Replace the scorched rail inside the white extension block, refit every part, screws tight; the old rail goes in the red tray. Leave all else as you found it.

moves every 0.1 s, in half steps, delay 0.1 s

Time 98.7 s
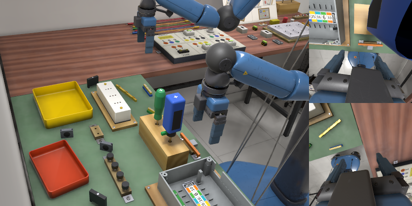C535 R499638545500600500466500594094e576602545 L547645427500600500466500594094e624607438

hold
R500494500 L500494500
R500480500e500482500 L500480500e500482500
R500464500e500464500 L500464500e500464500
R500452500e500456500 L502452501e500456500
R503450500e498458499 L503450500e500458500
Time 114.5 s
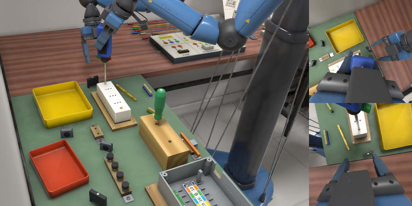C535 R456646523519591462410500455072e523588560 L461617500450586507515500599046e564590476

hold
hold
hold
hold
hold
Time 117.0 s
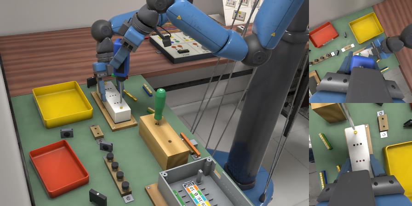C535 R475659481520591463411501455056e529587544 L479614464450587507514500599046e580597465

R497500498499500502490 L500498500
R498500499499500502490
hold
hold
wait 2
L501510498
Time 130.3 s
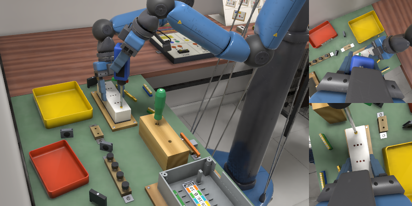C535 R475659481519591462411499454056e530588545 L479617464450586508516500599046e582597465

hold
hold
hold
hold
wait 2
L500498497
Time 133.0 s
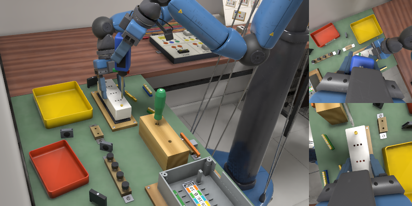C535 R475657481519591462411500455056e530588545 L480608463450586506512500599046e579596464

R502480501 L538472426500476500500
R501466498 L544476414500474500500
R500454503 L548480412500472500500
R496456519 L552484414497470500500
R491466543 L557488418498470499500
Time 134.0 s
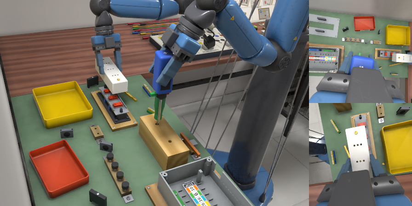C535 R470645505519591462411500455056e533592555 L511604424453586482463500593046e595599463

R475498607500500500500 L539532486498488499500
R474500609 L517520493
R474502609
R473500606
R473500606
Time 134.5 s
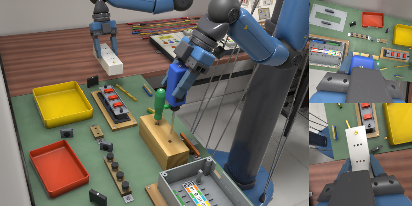C535 R463645535519590462411500455056e532592564 L518609421455586477456500590046e605599468

R476506606
R478520600
R484552570
R490578537
R495574514
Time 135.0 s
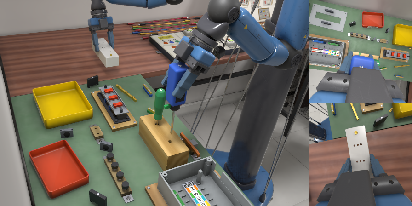C535 R457653559520590462411500455056e525589572 L518609421455586477456501590046e605599468

R499554502502500501517
R501528498
R503508500
hold
hold
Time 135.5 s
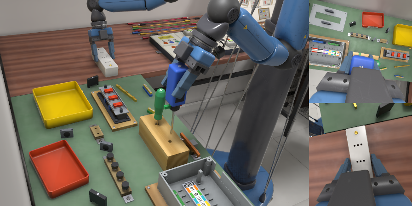C535 R457663560519591462411500455071e522587573 L518609421455587477456500590046e605599468

hold
hold
hold
hold
hold
R498500499 L501498498
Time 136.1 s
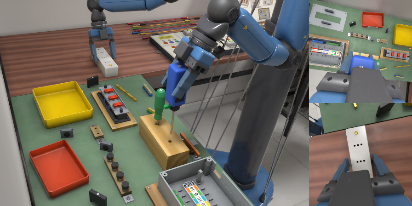C535 R457663560519591462411500455073e522587573 L518609421455587477456500590046e605599468

hold
hold
hold
R499486502 L500530500
R501470498499500502489 L502564501500500500508
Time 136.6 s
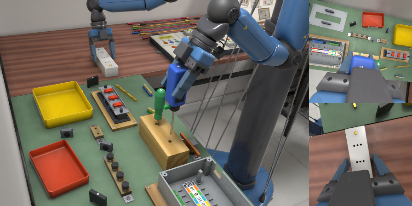C535 R457663560520591462411500455073e521587573 L518610421455586477456501590046e605599468

R507458476503500502500 L503574502
R514454449508500503500 L503572502
R520470421511500505500 L503562500
R524492401513500507500 L501552498500500500527
R524500394514500508500 L500530500
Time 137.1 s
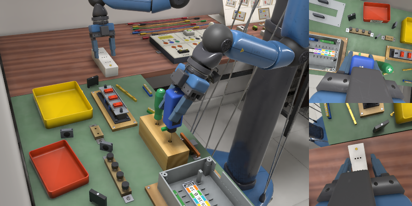C535 R460654546516594468411500455062e529591568 L518629421455586477456501590053e612598472

R523502396514500508500 L505510503
R525502397514500508500 L525498513501500498500
R523500399514500508500 L547496524503500495500
R525500397513500507500 L569494534506500492500
R526500395513500507500 L582494544505502489500
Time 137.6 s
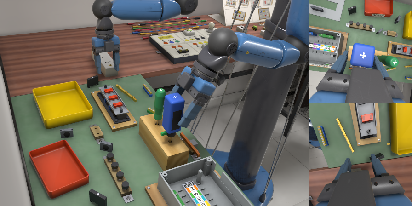C535 R466655517509598483411500455062e536593557 L525631424457588479455500590074e617597475

R526498395514500508500 L569498552505512489500
R525498397514500508500 L546504555507522487500
R521502399514500508500 L523508551505530486500
R519508405511500508500 L505510545504532488500
R513522433508500506500 L495512541504534491500
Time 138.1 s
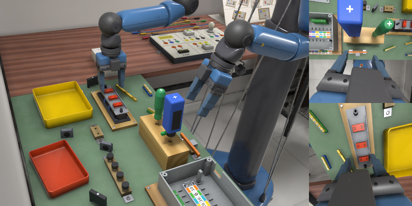C535 R473655489502600497411500455062e534589543 L539632438465593489472501596074e629593481

R508530464503500502460 L493510541504534491500
R505520486500500500460 L491510540501532491500
R502506497500500500460 L491510540500534490500
R502500501500500500460 L492510539500534490500
R499498502500500500460 L492508536500532493500
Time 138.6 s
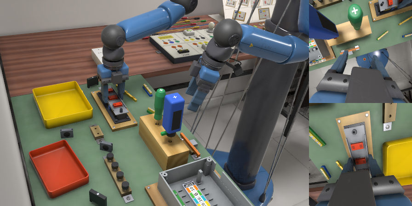C535 R475660481500600500411500455047e532585535 L537635449473596501505500600074e627594476

R500498500500500500490 L493508530500526493500
R500498500500500500490 L494508523499520494500
R500500500500500500490 L496504512500512497500
hold
hold
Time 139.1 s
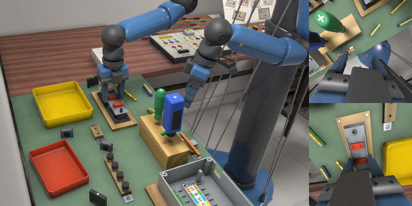C535 R475660481500600500411500455046e532585535 L535637455478597505524500597074e624596472

hold
R500498500
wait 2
R500494500
R500486500
R502480501
R499480504
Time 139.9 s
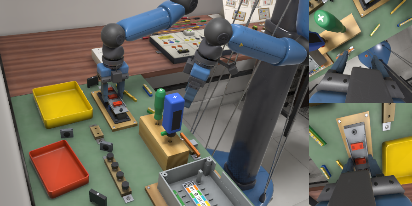C535 R474658481500600500411500455046e532586535 L535637455478597505523500597074e624596472

R486486527
R470494552
R460500573
R453498582
R453498587
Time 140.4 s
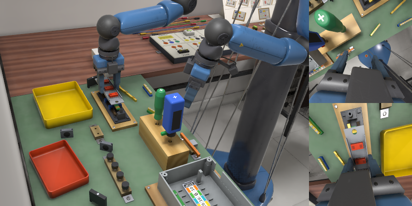C535 R469656491500600500411500455046e531587541 L535637455478597505523500597074e624596472

R453498587
R453498587
R451498586
R450498587
R450498587
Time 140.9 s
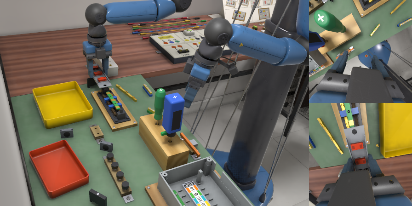C535 R456655515500600500411500455046e528588550 L535637455478597505523500597074e624596472

R453500587
R453500587
R454504585
R456514579
R468542558
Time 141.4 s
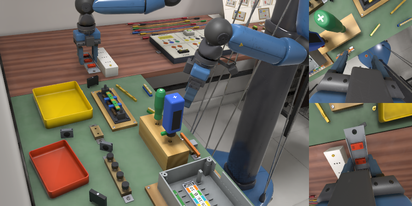C535 R442656540500600500411500455046e519585557 L535637455478597505523500597074e624596472

R481566533
R492562514
R498544503499500502515
R501522498
hold
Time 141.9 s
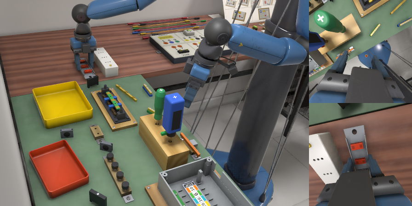C535 R437670549500600499411500455046e510579560 L535637455478597505523500597074e624596472

R501500498
hold
hold
hold
hold
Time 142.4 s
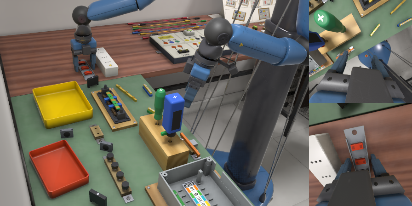C535 R437670549500600499411499455061e510579560 L535637456478597505523500597074e624596472

R500500500
hold
R498500499
hold
hold
hold
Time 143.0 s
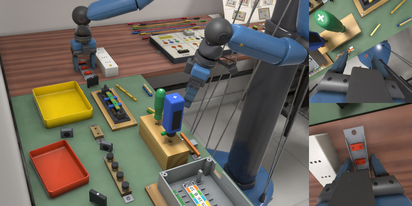C535 R437671548500600499411499455061e509578560 L535637455478597505523500597074e624596472

R500486500
R501468498500500500462
R506444492
R514428480
R529440449
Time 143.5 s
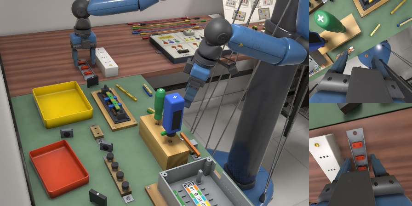C535 R438661547499600499411499455061e513582560 L535637455478597505523500597074e624596472

R544466421
R553488405
R555498402
R554500404
R554500404
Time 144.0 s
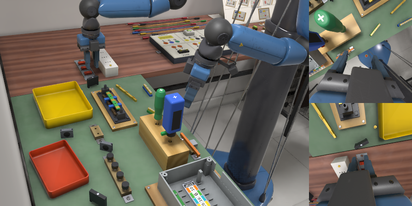C535 R450655524499600500411499455023e524587553 L535637455478597505523500597074e624596472

R554500404500500500500
R554500404
R554500404
R553500405
R552504407
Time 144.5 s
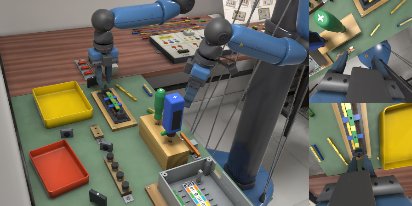C535 R466655497499600500411499455023e531588544 L535637455478597505523500597074e624596472

R546514415
R534528443
R517536473
R506526492
hold
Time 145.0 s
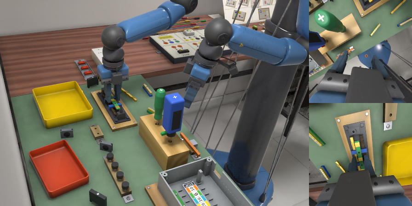C535 R475661481500600500411500455023e532585535 L535637455478597505523500597074e624596472

hold
R500498500500500500477
hold
hold
hold
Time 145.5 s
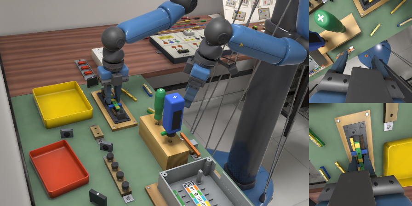C535 R475662481500600500411500455023e531585535 L535637455478597505523500597074e624596472

hold
hold
hold
hold
R500492500
R503484500
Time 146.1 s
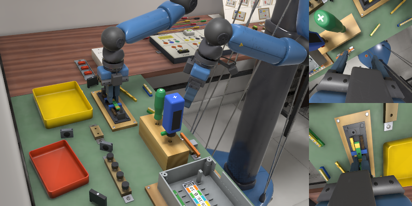C535 R475661481500600500411500455011e531585535 L535637455478597505523500597074e624596472

R519474501500496500500
R542468503500490500500
R574480506500484500500
R596500507501480498500 L502498501
R584536506501482498500
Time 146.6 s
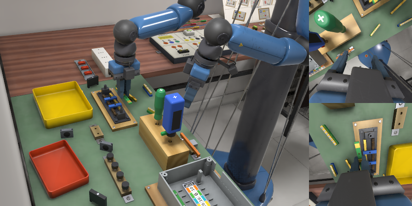C535 R487656482499600500415499447011e539590540 L535637455478597505523500597074e624596472

R556566504500488500500
R528570503498494499500
R509556501498498499512
R500530500
hold
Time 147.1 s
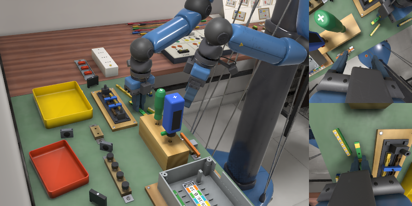C535 R497670483500600500420500440011e546593543 L535637456478597505523500597074e624596472

hold
hold
hold
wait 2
R500486500
R500470500500500500534
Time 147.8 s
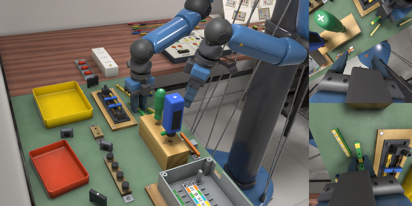C535 R497670483500600500420500440023e546593543 L535637456478597505523500597074e624596472

R494448498
R482432494500504500500
R454440485500512500500
R429464476501518498500
R421498473501520498500
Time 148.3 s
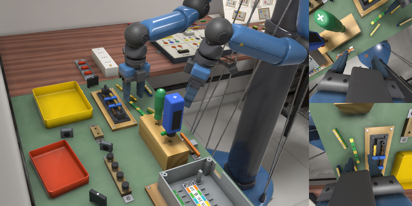C535 R490656480500600499416499445050e544592542 L535637456478597505523500597074e624596472

R429526476500518500500
R454542485
R482542494500504503460
R497526500500502503460
R500508500500500500460
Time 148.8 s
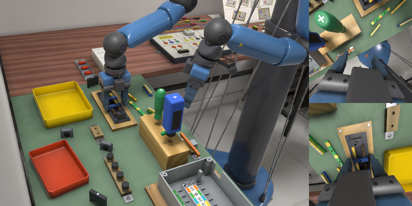C535 R477664476500600500411500455057e531583531 L535637455478597505523500597074e624596472

hold
R500502500500500500460
R500502500500500500490
R500502500500500500490
R500502500499500502490
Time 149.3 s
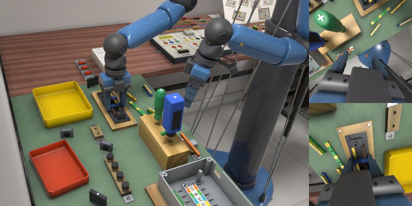C535 R477664476500600500411500455046e530583531 L535637456478597505523500597074e624596472

hold
R500502500500500500500
hold
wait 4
R500492500
R500484500
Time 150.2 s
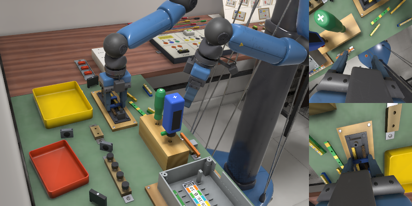C535 R477664476500600500411500455046e530583531 L535637456478597505523500597074e624596472

R500474500
R502462501
R510456507499498502500
R524462515500496500500
R546476528500492500500
